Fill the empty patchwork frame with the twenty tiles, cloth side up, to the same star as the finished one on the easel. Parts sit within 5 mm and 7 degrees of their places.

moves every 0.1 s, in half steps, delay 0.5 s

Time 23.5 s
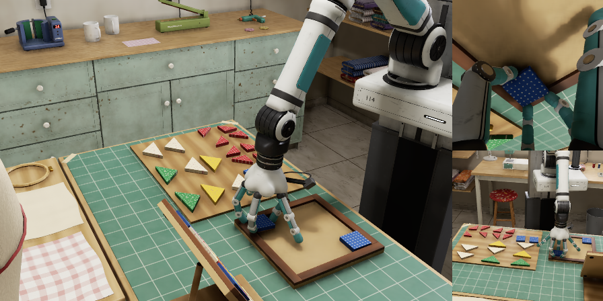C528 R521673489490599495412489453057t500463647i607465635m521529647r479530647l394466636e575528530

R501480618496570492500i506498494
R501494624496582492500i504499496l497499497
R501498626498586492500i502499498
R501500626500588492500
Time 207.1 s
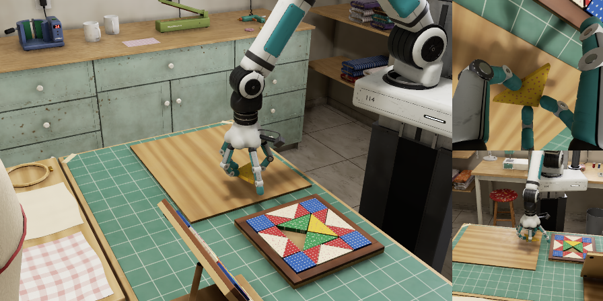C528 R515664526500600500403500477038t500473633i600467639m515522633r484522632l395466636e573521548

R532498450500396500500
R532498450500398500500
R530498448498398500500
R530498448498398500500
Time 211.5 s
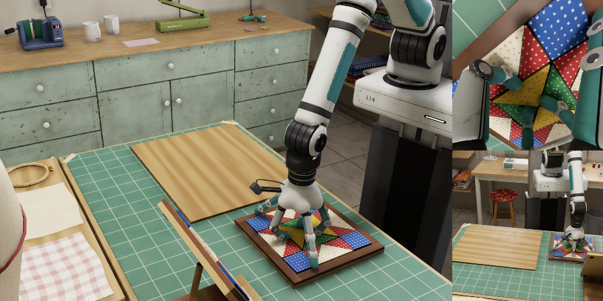C528 R541675477500600500587500548038t500473632i609465632m516522633r484522633l391465632e582529521

R500412504m502502500r499502500l498499498
R500396506t500499500i502499499l498499498
R496392508
R486398512
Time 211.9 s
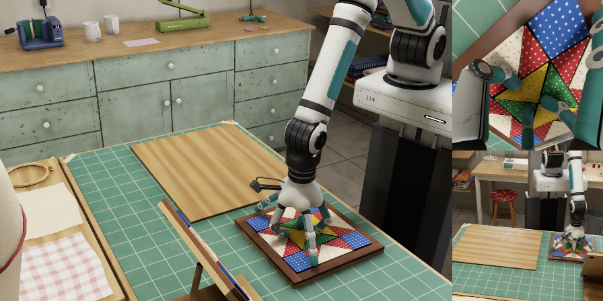C528 R541672478500600500587500548041t500472633i609465632m516523633r483523633l390465632e583527523

R480414518i501500499
R476448522
R476480524
R486498516
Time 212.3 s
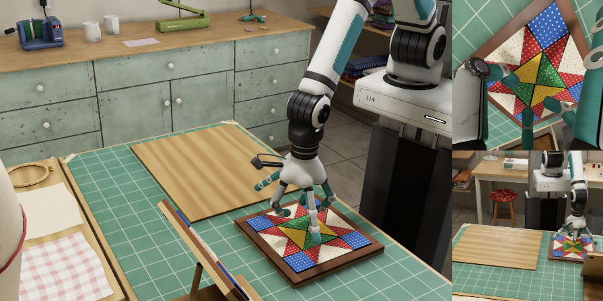C528 R541653478500600500587500548047t500469633i613463629m519526633r482526633l389464631e591517532

Ri502499498
R500500504
hold
Ri500500499
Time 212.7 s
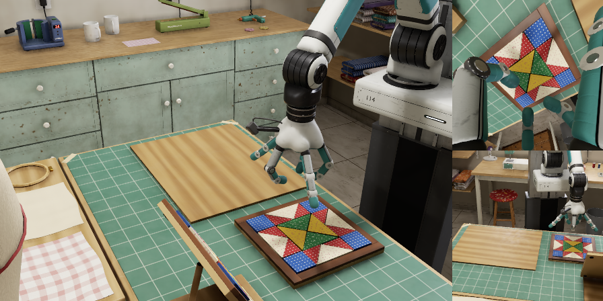C528 R537639482500600500587500548047t500469633i612464630m519526633r482526633l387463629e594512538

R500498502
hold
hold
Ri502499498
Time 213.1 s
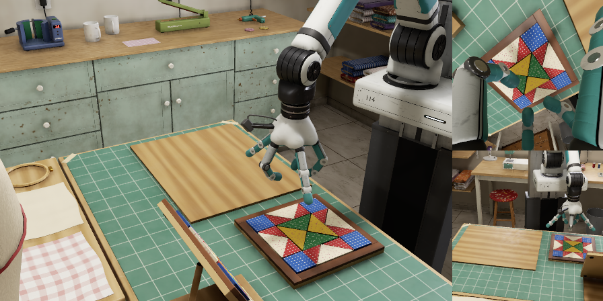C528 R536639483500600500587500548047t500469633i613463629m519526633r482526633l387463629e593512538

Ri502499498
hold
Ri504499496
hold
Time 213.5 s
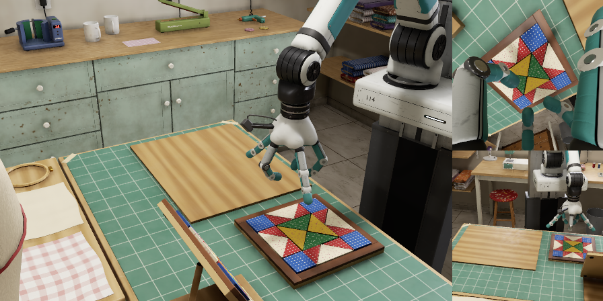C528 R536639483500600500587500548047t500469633i609465633m519526633r482526633l387463629e593512538

Ri503499498
hold
Ri504499496
Ri503499497
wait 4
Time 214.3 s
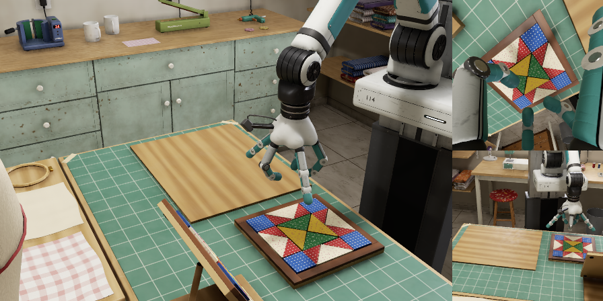C528 R536639483500600500587500548047t500469633i610464632m519526633r482526633l387463629e593512538

hold
hold
hold
hold
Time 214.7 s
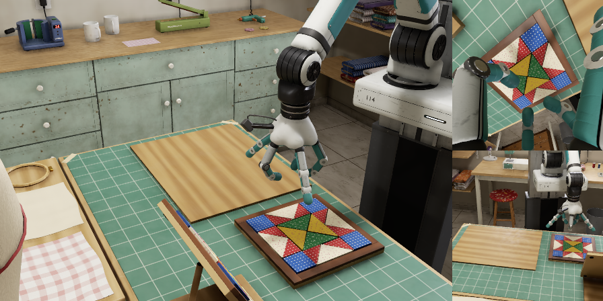C528 R536639483500600500587500548047t500469633i612464630m519526633r482526633l387463629e593512538

done
